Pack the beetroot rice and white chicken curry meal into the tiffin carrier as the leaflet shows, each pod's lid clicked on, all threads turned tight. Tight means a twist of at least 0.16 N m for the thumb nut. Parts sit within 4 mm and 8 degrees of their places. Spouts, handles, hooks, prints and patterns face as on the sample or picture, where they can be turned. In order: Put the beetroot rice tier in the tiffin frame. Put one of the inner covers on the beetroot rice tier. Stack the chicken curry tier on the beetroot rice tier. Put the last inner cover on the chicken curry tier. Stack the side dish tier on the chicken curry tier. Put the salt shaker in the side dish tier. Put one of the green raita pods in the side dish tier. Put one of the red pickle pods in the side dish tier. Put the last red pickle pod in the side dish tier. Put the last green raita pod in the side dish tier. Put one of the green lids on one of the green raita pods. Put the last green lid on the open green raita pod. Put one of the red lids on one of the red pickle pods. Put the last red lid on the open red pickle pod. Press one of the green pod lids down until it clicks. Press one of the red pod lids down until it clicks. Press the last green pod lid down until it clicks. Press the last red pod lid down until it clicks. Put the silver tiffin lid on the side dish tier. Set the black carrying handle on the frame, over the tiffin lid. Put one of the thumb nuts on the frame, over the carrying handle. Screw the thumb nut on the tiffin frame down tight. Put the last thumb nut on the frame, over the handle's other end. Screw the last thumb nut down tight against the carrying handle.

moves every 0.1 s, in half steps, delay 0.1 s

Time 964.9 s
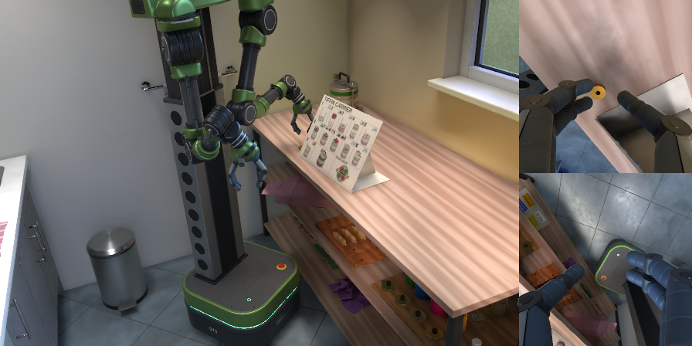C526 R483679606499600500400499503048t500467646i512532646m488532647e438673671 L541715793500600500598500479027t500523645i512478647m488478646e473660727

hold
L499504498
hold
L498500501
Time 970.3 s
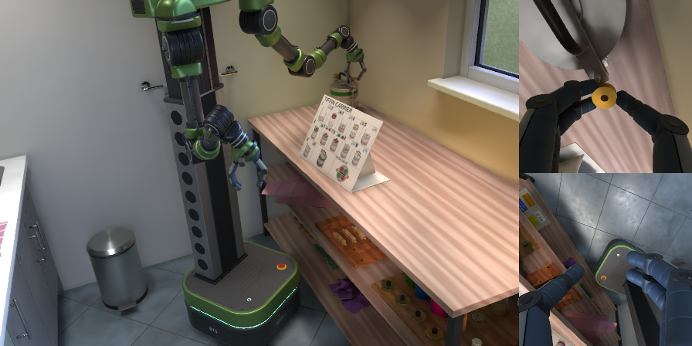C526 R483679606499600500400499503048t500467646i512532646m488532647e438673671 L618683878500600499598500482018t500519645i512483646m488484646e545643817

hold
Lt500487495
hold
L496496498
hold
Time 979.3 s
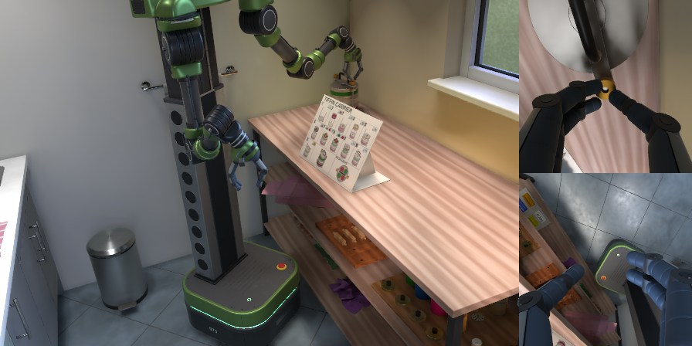C526 R483679606499600500400499504048t500467646i512532646m488532647e438673671 L615683881499600500599501513007t500512645i512488647m488489646e544645816

L499518498500466497500
L496518498500532500500
L496512498501584502500
L497510500498618501500t500500501i500501501m500500501
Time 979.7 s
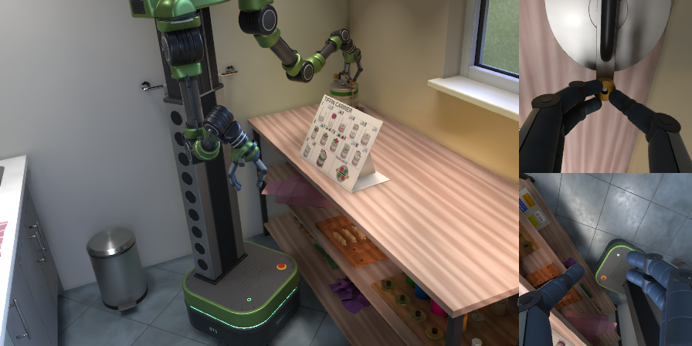C526 R483679605499600500400499503048t500467646i512532646m488532647e438673671 L616684880500600500597500526007t500513645i512489646m488490646e543648812

L497510500497630500500m500498502
L498510501497632500500t500498501i500499503m500496503
L499510498499632498500m500495503
L499510498497632497500t500497500i500498503m500493504
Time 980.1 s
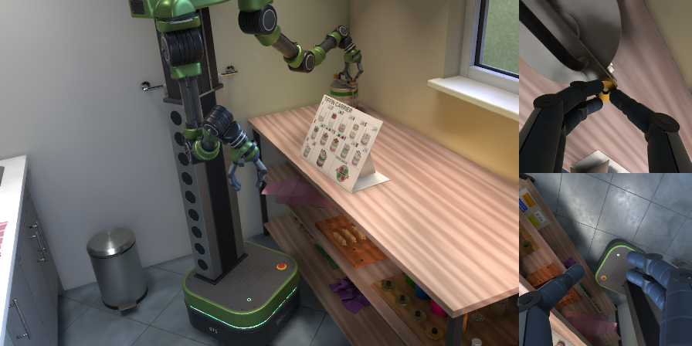C526 R483679606500600500400500504048t500467646i512532646m488532647e438673671 L615684880499600501588502452006t500513646i512490647m488490646e546639821

L499510498496624498500t500497498i500497502m500492503
L499500498494590500500
L499490498497542500500t500500498i500498499m500498499
L499490498497476500500t500500498i500497498m500498498
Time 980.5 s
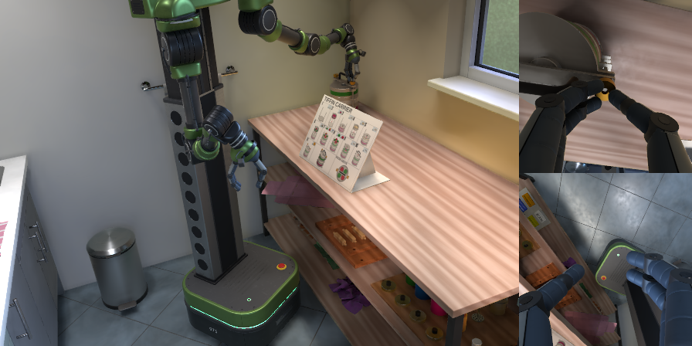C526 R483679606500600500400500504048t500467646i512532646m488532647e438673671 L615684880499600501540501408005t500511645i512489648m488488648e553623830

L499490498499422498500t500501500i500498497m500500497
L495492497499388498500i500500499m500501500
L496492495499374498500i500501501
L497496497499370498500t500500501
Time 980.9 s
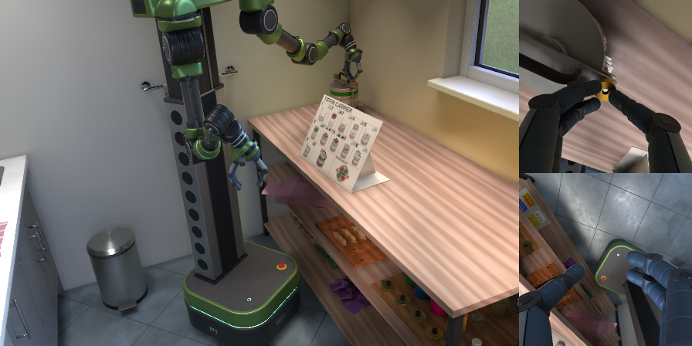C526 R483679606499600500400499503048t500467646i512532646m488532647e438673671 L615683881499600500577501436007t500512645i512488645m488488646e549632826

L499498498500370500500
L499500498500372500500
L499500498502376499500
L499508498502412499500
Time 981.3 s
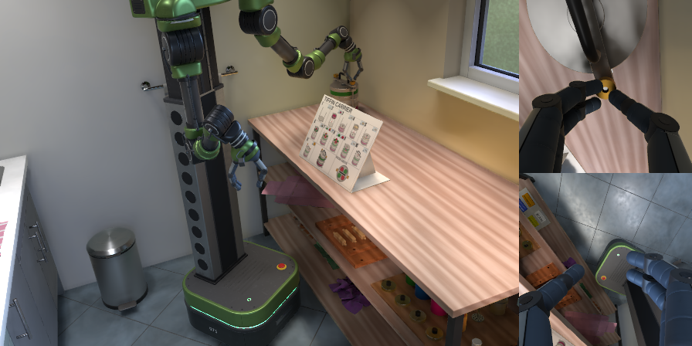C526 R483679606499600500400499504048t500467646i512532646m488532647e438673671 L615683881499600499599501511007t500512646i512488647m488488647e544645816

L499518498502458499500
L497518500500526500500
L496512498500580500500
L497512500500616500500
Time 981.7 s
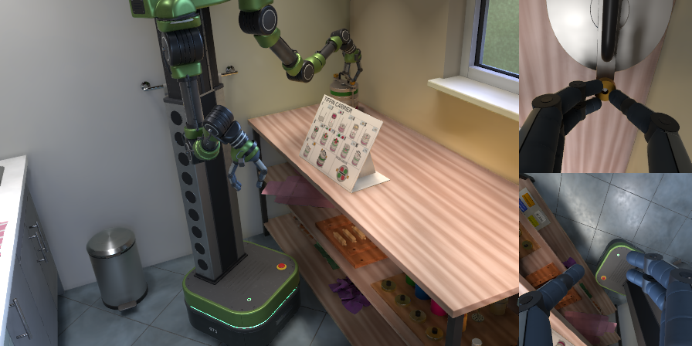C526 R483679605499600500400499504048t500467646i512532646m488532647e438673671 L616684880500600500596500528007t500513646i512489646m488489646e543648812

L497510500499630498500t500499499i500500501m500499501
L497510500499632498500i500499502m500498502
L498510501497632500500m500497503
L500510500497632500500t500497498i500498503m500495503
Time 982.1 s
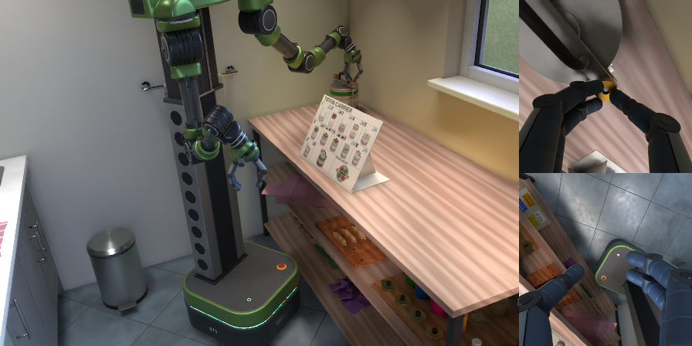C526 R483679606500600500400500503048t500467646i512532646m488532647e438673671 L615684880499600501588501453007t500513646i512490646m488490646e546640820

L500510500496626498500i500497503m500494503
L500510497496594498500
L499510496496552498500t500499501i500498500m500499500
Li500496499m500498499
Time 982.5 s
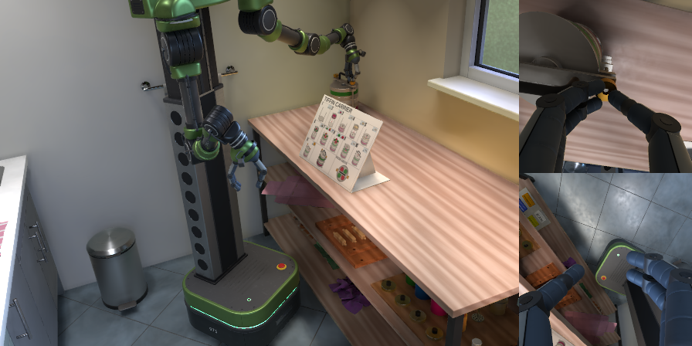C526 R483679606500600500400500503048t500467646i512532646m488532647e438673671 L615684881500600501540501408004t500511644i512491647m488489647e553622830

Lt500501501i500494499m500497499
Lt500502501i500493500m500496500
Lt500505502i500499500
L499500498t500507504i500502502m500499502
L499488498499498498500t500510504i500505502
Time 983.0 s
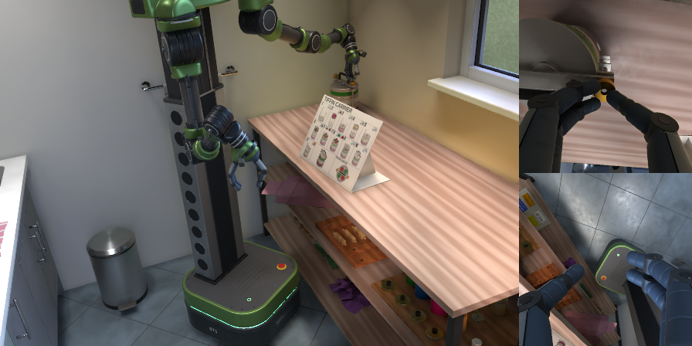C526 R483679606499600500400499503048t500467646i512532646m488532647e438673671 L615684880500600501536501407006t500510644i512486646m488487646e554620831

L499486498499464498500t500512505i500506503m500502503
L499490498500422500500t500508502i500503500m500502500
L496494498500388500500t500497499i500500499
L496494495500376500500t500493497i500498498
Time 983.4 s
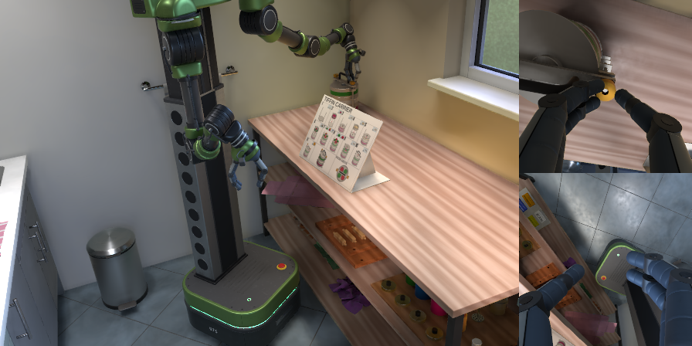C526 R483678606499600500400499503048t500467646i512532646m488532647e438673671 L616683881499600501554501416014t500520649i512491648m488488648e552627828

L496496495499372498500t500493497m500500499
L499496498499370498500
L499498498500370497500t500498499
L500500500502374499500
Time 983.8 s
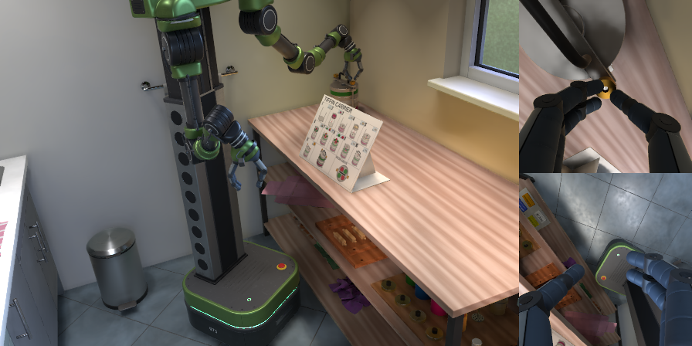C526 R483679606499600500400499504048t500467646i512532646m488532647e438673671 L615683881499600500598501479008t500514646i512489647m488489647e545642819

L499508498502406499500
L499518498502452499500
L497518500500520500500
L496512498500578500500
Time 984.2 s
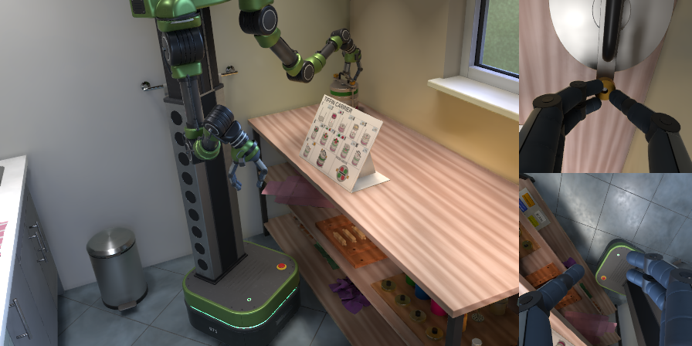C526 R483679606499600500400499503048t500467646i512532646m488532647e438673671 L616684881500600500592500538007t500513645i512489646m488489647e543649812

L497510500500614500500
L498510501499628498500i500498502m500498502
L498510501497632500500t500498500m500496503
L498510501497632500500i500497503m500495503
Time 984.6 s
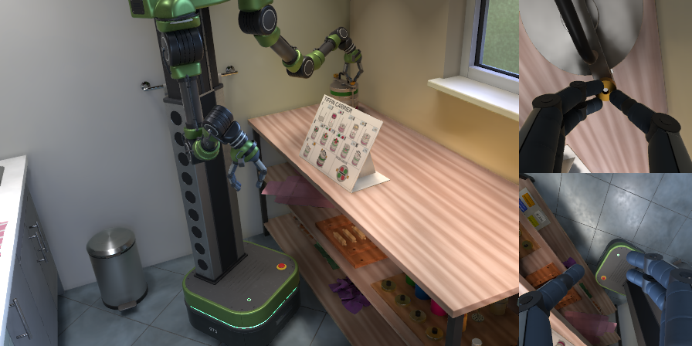C526 R483679606500600500400500503048t500467646i512532646m488532647e438673671 L615684880499600501599501484006t500513645i512489646m488490646e544643818

L499510498499632498500i500496504m500493504
L499510498497628497500t500497499i500495503m500492503
L499502498496598498500
L499492498
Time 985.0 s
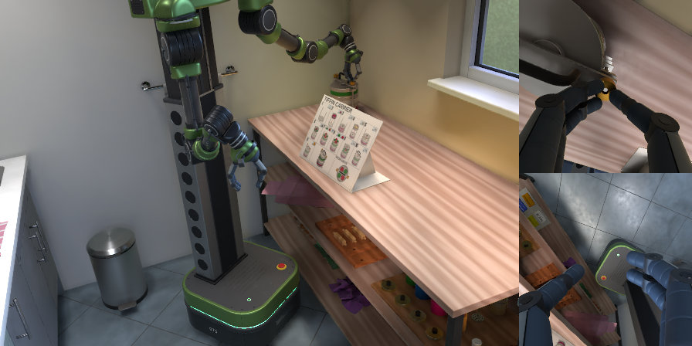C526 R483679605500600500400500504048t500467646i512532646m488532647e438673671 L615684880499600502557502418006t500513646i512490647m488489647e551628827

L499488498497490500500
L499490498499432498500t500502500i500500498m500503498
L496492498499392498500m500505497
L496492495499376498500i500502498m500505498
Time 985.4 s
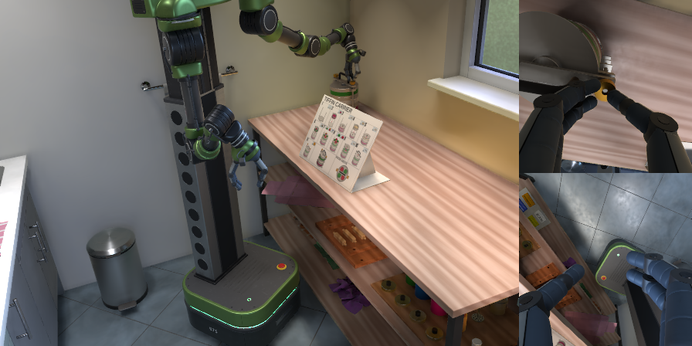C526 R484678606499600500400499503048t500467646i512532646m488532647e438673671 L616683881499600501553501415008t500511645i512486648m488484649e552626828

L496494495499370498500
L499498498499370498500
L499500498500370500500
L500500500502372499500
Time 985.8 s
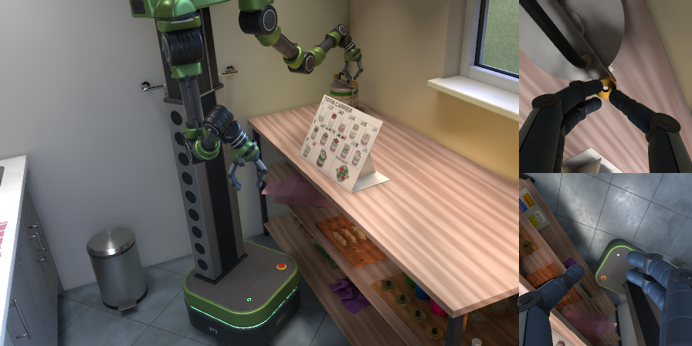C526 R483679606499600500400499504048t500467646i512532646m488532647e438673671 L615682881499600500597501477007t500513645i512488646m488489647e545642819

L500506500502402499500
L499516498
L496518498500514500500
L496512498500572500500
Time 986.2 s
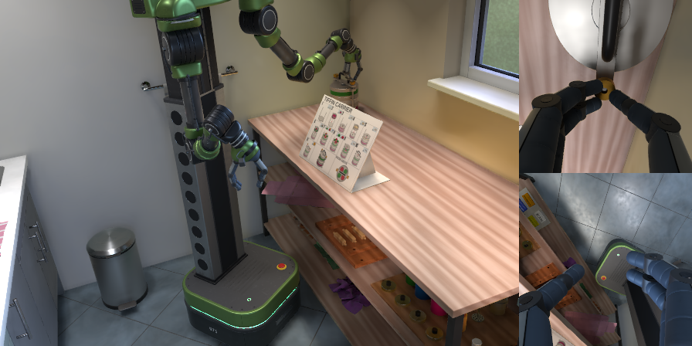C526 R483679606499600500400499503048t500467646i512532646m488532647e438673671 L616684881500600500592500538007t500513645i512488646m488489647e543648812

L497510500500610500500i500500501m500498501
L497510500499628498500t500499500m500496502
L497510500499632498500i500499503m500493503
L497510500497634500500t500498500i500498503m500492503
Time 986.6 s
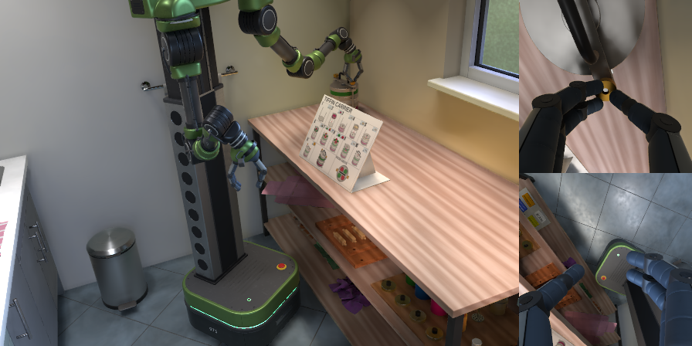C526 R483679605500600500400500504048t500467646i512532646m488532647e438673671 L615684880499600501599501486006t500513645i512489646m488491646e544644818

L499510498497632500500t500497500i500497504m500490504
L499510498496628498500i500496504m500489504
L499510498496600498500
L497512497494560500500
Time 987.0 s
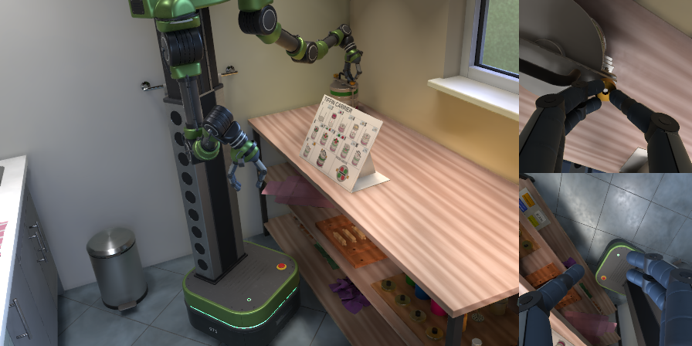C526 R483679605500600500400500504048t500467646i512532646m488532647e438673671 L615684881499600502559502419006t500513646i512490647m488488647e551628827

L497512497
Lt500500499i500498499m500502499
L497512497497502500500i500496498
Lt500500498i500494496
